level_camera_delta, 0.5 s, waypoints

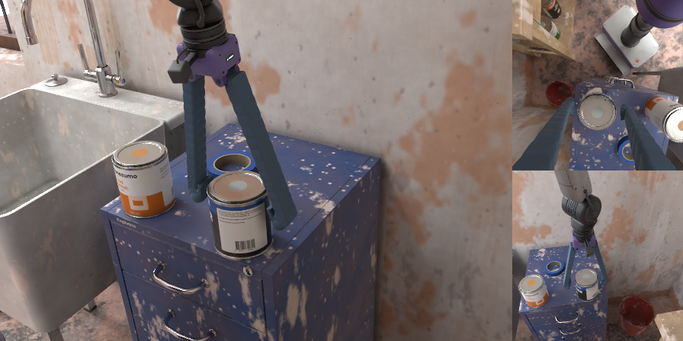R -66 548 837, 8 99 12, -83 0 56, 150. Camera 630, -4 50 86, 100 7 0

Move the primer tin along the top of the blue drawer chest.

R500500500500500500453
